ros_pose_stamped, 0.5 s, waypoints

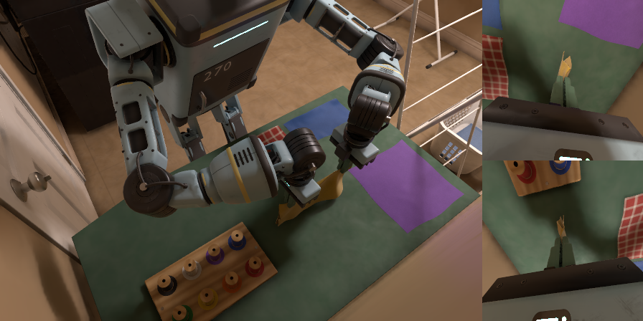R 480 -112 941, 0 0 -100, -100 9 0, 2. L 495 73 940, 0 0 -100, 99 -11 0, 2. Base. Camera 693 -447 1645, -45 37 -81, 63 78 0
right_pose: {position: {x: 0.4795, y: -0.1124, z: 0.9413}, orientation: {x: -0.675, y: 0.738, z: -0.002, w: 0.001}}
right_gripper: {position: 0.0021}
left_pose: {position: {x: 0.4954, y: 0.0732, z: 0.9399}, orientation: {x: 0.745, y: 0.667, z: 0.000, w: 0.003}}
left_gripper: {position: 0.0021}
base: {forward: 0.0000, left: 0.0000, turn_left: 0.000}

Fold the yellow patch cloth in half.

right_pose: {position: {x: 0.4795, y: -0.1124, z: 0.9412}, orientation: {x: -0.675, y: 0.738, z: -0.002, w: 0.001}}
right_gripper: {position: 0.0005}
left_pose: {position: {x: 0.4953, y: 0.0733, z: 0.9398}, orientation: {x: 0.745, y: 0.667, z: 0.000, w: 0.003}}
left_gripper: {position: 0.0005}
